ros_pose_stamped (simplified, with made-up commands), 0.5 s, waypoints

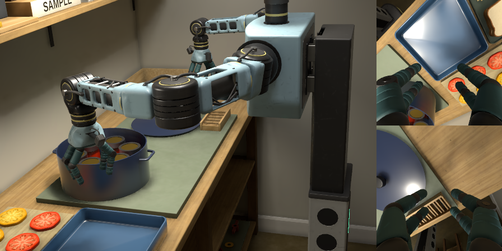R 458 -562 164, 0 0 -100, -55 -84 0, 40, tips 18 -28 131, 19 28 131, -19 28 131, -19 -28 131. L 449 387 210, 0 0 -100, 59 81 0, 61, tips 19 38 131, 19 -39 131, -19 -39 131, -19 38 131. Base. Camera -190 1386 777, 32 -87 -37, -94 -33 -6
right_pose: {position: {x: 0.4575, y: -0.5618, z: 0.1642}, orientation: {x: -0.959, y: 0.284, z: -0.001, w: 0.000}}
right_gripper: {position: 0.0398}
right_thumb: {thumb_x: 0.0184, thumb_y: -0.0281, thumb_z: 0.1311}
right_index: {index_x: 0.0186, index_y: 0.0279, index_z: 0.1310}
right_middle: {middle_x: -0.0186, middle_y: 0.0280, middle_z: 0.1312}
right_ring: {ring_x: -0.0186, ring_y: -0.0277, ring_z: 0.1309}
left_pose: {position: {x: 0.4492, y: 0.3872, z: 0.2098}, orientation: {x: 0.309, y: 0.951, z: 0.000, w: 0.002}}
left_gripper: {position: 0.0609}
left_thumb: {thumb_x: 0.0188, thumb_y: 0.0384, thumb_z: 0.1306}
left_index: {index_x: 0.0186, index_y: -0.0387, index_z: 0.1310}
left_middle: {middle_x: -0.0186, middle_y: -0.0385, middle_z: 0.1311}
left_ring: {ring_x: -0.0186, ring_y: 0.0384, ring_z: 0.1307}
base: {forward: 0.0000, left: 0.0000, turn_left: 0.000}

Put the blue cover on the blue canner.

right_pose: {position: {x: 0.4575, y: -0.5606, z: 0.1649}, orientation: {x: -0.959, y: 0.284, z: -0.001, w: 0.000}}
right_gripper: {position: 0.0396}
right_thumb: {thumb_x: 0.0184, thumb_y: -0.0280, thumb_z: 0.1315}
right_index: {index_x: 0.0186, index_y: 0.0276, index_z: 0.1312}
right_middle: {middle_x: -0.0186, middle_y: 0.0278, middle_z: 0.1314}
right_ring: {ring_x: -0.0186, ring_y: -0.0281, ring_z: 0.1309}
left_pose: {position: {x: 0.4492, y: 0.3884, z: 0.2092}, orientation: {x: 0.309, y: 0.951, z: 0.000, w: 0.002}}
left_gripper: {position: 0.0612}
left_thumb: {thumb_x: 0.0188, thumb_y: 0.0386, thumb_z: 0.1306}
left_index: {index_x: 0.0186, index_y: -0.0389, index_z: 0.1310}
left_middle: {middle_x: -0.0186, middle_y: -0.0387, middle_z: 0.1311}
left_ring: {ring_x: -0.0186, ring_y: 0.0381, ring_z: 0.1307}
base: {forward: -0.0044, left: 0.0261, turn_left: 0.214}
